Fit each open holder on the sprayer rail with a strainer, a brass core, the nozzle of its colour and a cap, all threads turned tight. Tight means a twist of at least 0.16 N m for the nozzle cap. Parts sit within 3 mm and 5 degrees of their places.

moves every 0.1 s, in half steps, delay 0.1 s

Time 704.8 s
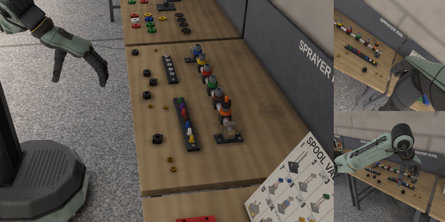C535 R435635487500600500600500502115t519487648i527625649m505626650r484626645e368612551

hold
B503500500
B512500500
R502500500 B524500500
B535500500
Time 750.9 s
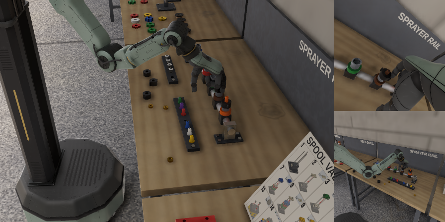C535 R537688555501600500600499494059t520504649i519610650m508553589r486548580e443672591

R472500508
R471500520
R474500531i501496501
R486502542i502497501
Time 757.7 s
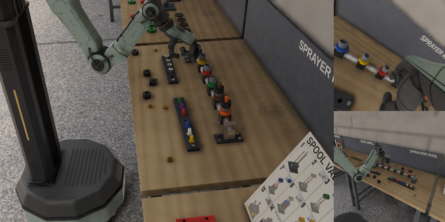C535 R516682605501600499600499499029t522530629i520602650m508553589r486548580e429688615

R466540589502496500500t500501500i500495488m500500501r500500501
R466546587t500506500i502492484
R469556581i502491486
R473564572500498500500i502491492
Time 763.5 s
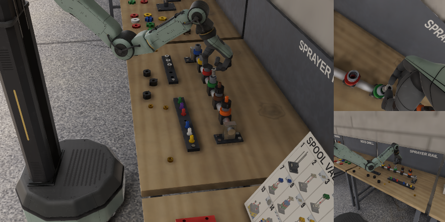C535 R546685585478598498598522499005t522538629i524570630m508553581r487550571e456665604

hold
hold
R500504500
R500508500
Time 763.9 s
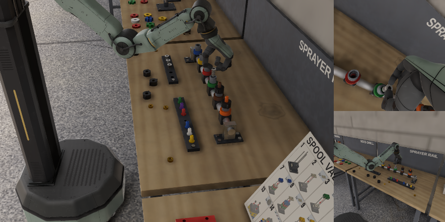C535 R546685585476597498597524499005t522538629i524570630m508553581r487550571e458663604

R500512500
R500512500
R500514500
R500514500
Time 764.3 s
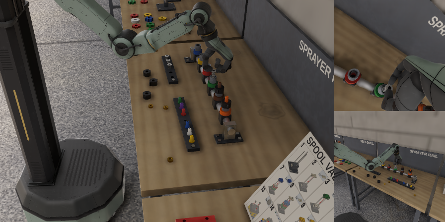C535 R546688585476597498597524499005t522538629i524570630m508553581r487550571e457664604

R500514500
R500512500
R500510500
R500506500
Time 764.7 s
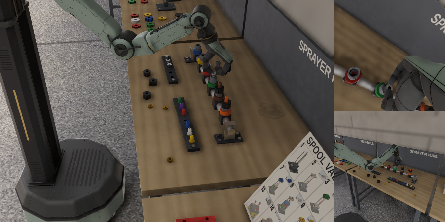C535 R546691585476597498597524499005t522538629i524570630m508553581r487550571e456665604

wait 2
R500500500
hold
Ri500499500r500500501
Rt500501500r500500501
R500500500500498500500t500499500i500501500r500500499
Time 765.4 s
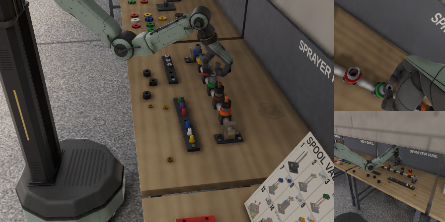C535 R546691585476597498597524499005t522538629i524570630m508553581r487550571e456665604

Rr500500499
Rt500499500
Rt500498500i500501500
Rt500496500i499503500
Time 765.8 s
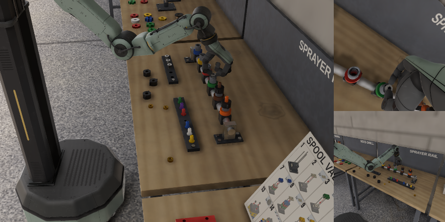C535 R546691585476597497597524500006t522537629i524571630m508553581r487550571e456665604

Rt500494500i499508500m500500503r500499503
Rt500497500m500499505r500499506
Rm500499506r500499507
R500496500i499502500m500500505
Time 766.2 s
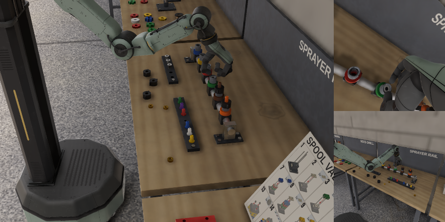C535 R546691585476597497597524500015t522532629i523578630m508553583r487549574e456665604

R498482498i500501500m500500504r500500503
R494468490
R481456465500504500500
R467452437500508500500r500500501
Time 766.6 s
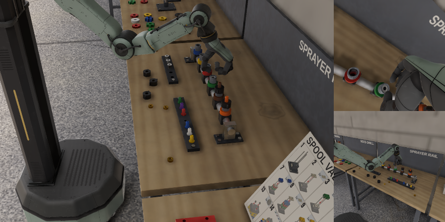C535 R545688584476597497597524500015t522532629i523580630m508552589r487549579e457664603

R457464416500512498500
R454478405500512498500
R452492403500512498500
R452498403500512498500
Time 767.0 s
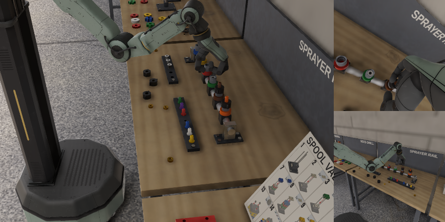C535 R537680567478598499597522492015t522532629i523580630m508552589r487549580e454664595

R450504403500512500500
R450508403500512500500
R452514403500512498500
R452520403500512498500
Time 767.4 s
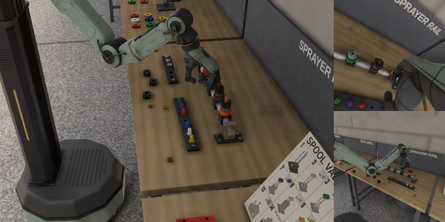C535 R528680548479598501596521484015t522532629i523580630m508552589r487549580e448664584

R454524405498514498500
R453526407498512498500
R453530407498512498500
R453534407500512498500
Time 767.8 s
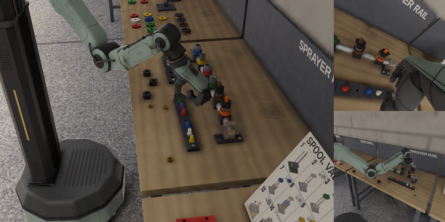C535 R517686524481598504595519474015t522532629i523580630m508552589r487549580e441664575

R455542410500512498500
R458548415498512498500
R460558421498510498500
R463566428498508498500
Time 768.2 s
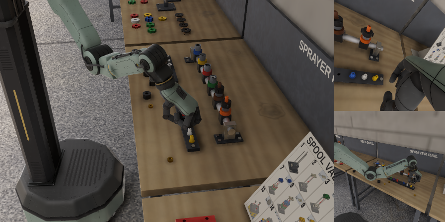C535 R507695504483598507592519466015t522532629i523580630m508552589r487549580e435662567

R472572442498506500500
R480570461498506500500
R492554482
R497536493
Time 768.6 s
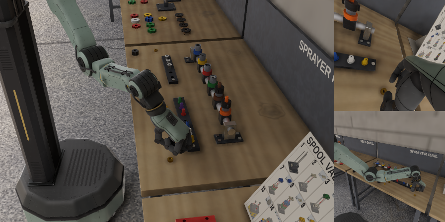C535 R501710491484598508590518461015t522532629i523580630m508552589r487549580e431661562

R500516500
hold
R502500500498500500500
hold
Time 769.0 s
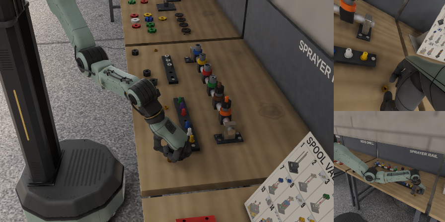C535 R500715490484598508590518461015t522532629i523580630m508552589r487549580e430662563

R502502500
R502510500
R502520500t500502500i500499500
R502524500t500505500i500496501
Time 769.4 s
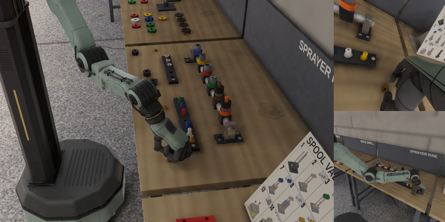C535 R501716490484598507590517461015t522532629i523580630m508552589r487549580e430662563

R500524500
R500518500i500495500
R500512500i501494500
Rt500501500
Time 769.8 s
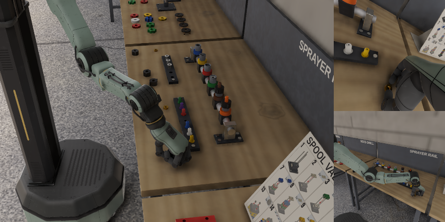C535 R501720490484599507590517461008t522537629i524575630m508552589r487549580e430662563

Rt500502500i500496501
Rt500498500
Rt501500499i500499499r500500499
Rt501502498i501498498m500500497r500500497
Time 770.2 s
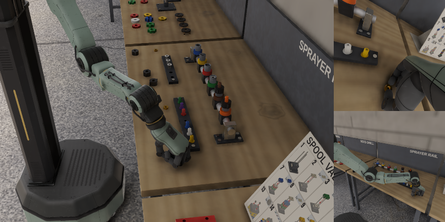C535 R501720490485599507590517461006t522537629i524571631m508552589r487549580e430662563

Rm500500496r500500496
Rt500504499i500497500
Rm500500496r500500497
R499502504t500504499i500496499m500500496r500500497
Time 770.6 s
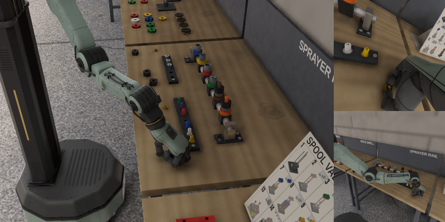C535 R501720490485599507590517461005t522537628i524571630m508552585r487549576e430662563

R498492502t500506498i501495498m500500496r500500497
R499474504m500500496r500501497
R507442514500498500500m500500496r500501497
R514420530500496500500
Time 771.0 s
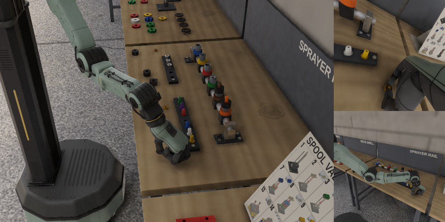C535 R501717491484598507590517461005t522538629i524571630m508552580r487549572e430662563

R524414548500494500500i501494498m500501497r500501497
R532420567502492500500
R540430579502490502500
R542440585502490502500m500501499r500501498
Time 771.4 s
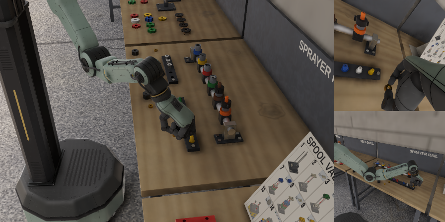C535 R506699502484599506592517465006t522538629i524570631m508553577r487550569e433664567

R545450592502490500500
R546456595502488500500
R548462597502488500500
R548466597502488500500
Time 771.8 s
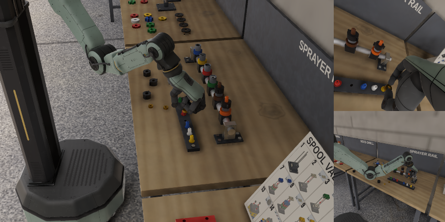C535 R516688522484599504595517473006t522537629i524570631m508554576r487551567e438666574

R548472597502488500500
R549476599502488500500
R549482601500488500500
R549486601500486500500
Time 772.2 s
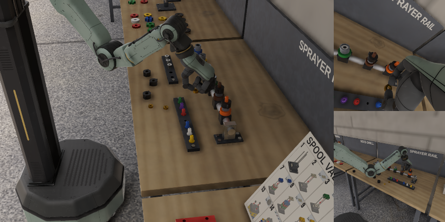C535 R526682544483599503597517481004t522539628i525569630m508554576r487551567e445666583

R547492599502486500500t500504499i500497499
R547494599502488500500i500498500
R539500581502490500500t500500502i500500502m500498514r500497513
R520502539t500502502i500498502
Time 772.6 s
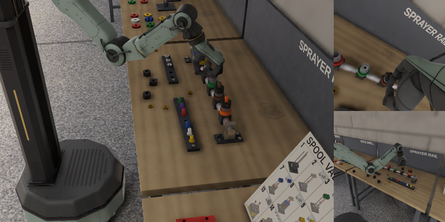C535 R536681566482598501598518491000t522545627i525564629m508554576r487551567e451666593

Rt500503502
Rt500504501
R497500503500504500500t500499500i499506500
R495498515500512500500t500494500i499509500
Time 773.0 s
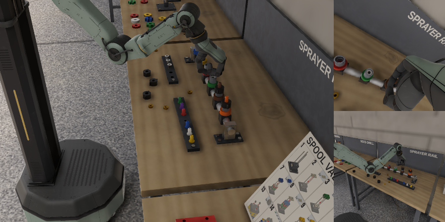C535 R538681568482598502598518492000t522547629i525563631m508552590r487548580e452666595

R488498526500522500500t500491500i499512500
R483502531500530500500t500489500i499511500
R482508535500534500500t500491501i499509500
R481514537500534500500
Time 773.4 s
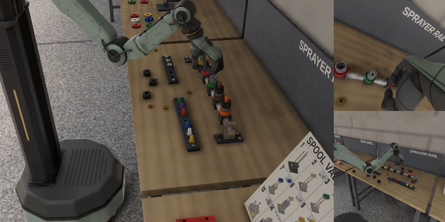C535 R535681574483598505595517474009t522537629i524577631m508552590r487548580e450669599

R481516537500534502500t500498500
R481520537500534502500t500499499
R479524536500534500500
R479526536500536500500
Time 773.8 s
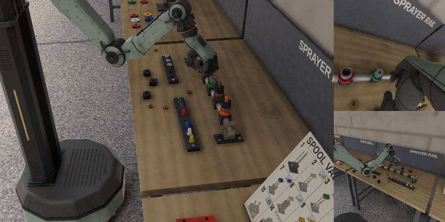C535 R531685582485598509585517450015t522533629i523580631m508552590r487548580e446675607

R481530537500536502500
R481538539500534502500
R481546537500534500500
R479560536500534500500
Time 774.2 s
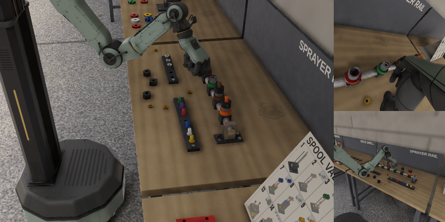C535 R526693591488598513568517429015t522533629i523580631m508552590r487548580e441680614

R482570535500530500500
R486578527500524500500
R492576519500516500500
R496558509500508500500
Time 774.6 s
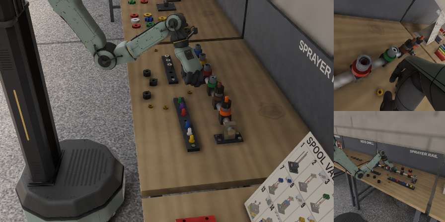C535 R523708597491599515552517416015t522533629i523580631m508552590r487548580e433686620

R498532502
R500512500
R500504500500500500500
hold
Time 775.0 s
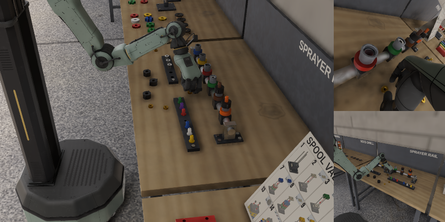C535 R522715598492599515550517415015t522533629i523580631m508552590r487548580e430688622

hold
R500510500
R500520500t500502500i500498500
R500524502t500505500i500495500
R500524502i500495500
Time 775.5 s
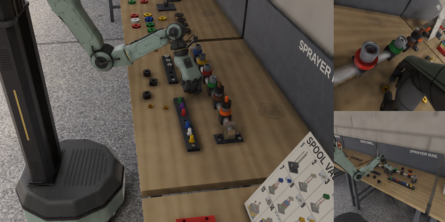C535 R522717598491598515550517415015t522533629i523580631m508552590r487548580e429688622

R500518500i501495500
R500510500i501495500
Rt500501500i501495500
R500508502t500502500i500496501
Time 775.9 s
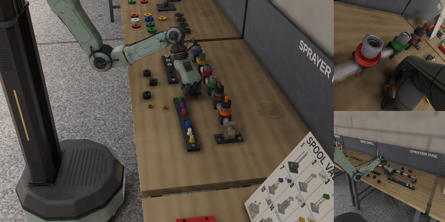C535 R522720598492599515550517415006t522538629i524573630m508552590r487548580e428689622

R500506502t500498500i500501500
Rt500501499i500499499m500500499r500500499
Rt500502499i500498499m500500496r500500496
hold
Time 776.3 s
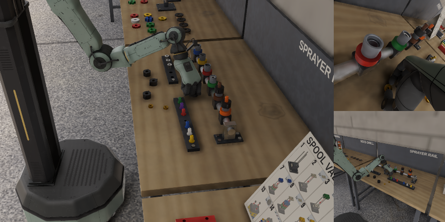C535 R522721598492599515550517415006t522537628i524571629m508552590r487548580e428689622

Ri500497500m500500496r500500496
Rt501503499m500500496r500500497
R500504502m500500496r500500497
R500494502m500500496r500501497
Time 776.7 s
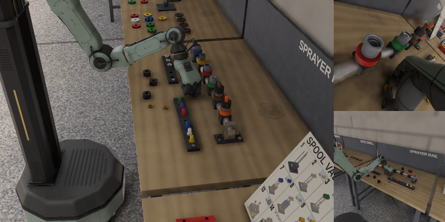C535 R523721598492599515550517415006t522537628i524571630m508552585r487548575e428689622

R500478502
R502448498500496500500t500505499i501496499m500501498r500501498
R505422495500492500500t500505498i501495498m500501498r500501498
R512408492500486502500t500506498i501494498m500501497r500501497
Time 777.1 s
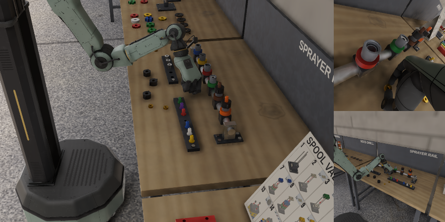C535 R522717598491599515550517415005t523537628i524571630m508552581r487549572e430688622

R519406490502478502500i501494497m500500497
R524418485502470500500m500500497r500501498
R526434483500466500500r500501498
R526448485500466500500
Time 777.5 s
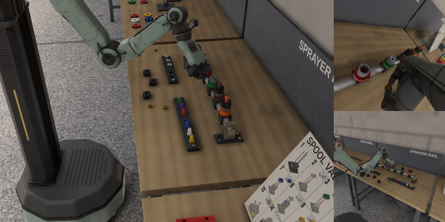C535 R526696596489598514564517425005t522538629i524571631m508553577r487551569e439682618

R526458485500468500500
R528468486500468500500
R528476484500468500500
R526482483500466500500
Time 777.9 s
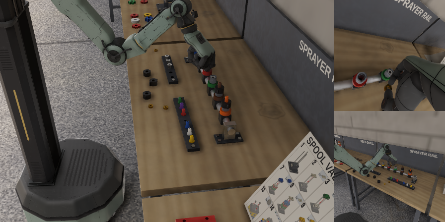C535 R532686593486598510580518443006t522538629i524571631m508553576r487551567e446676614

R526486485500466498500
R526488485500468498500
R526494485500468498500
R526500485500468498500
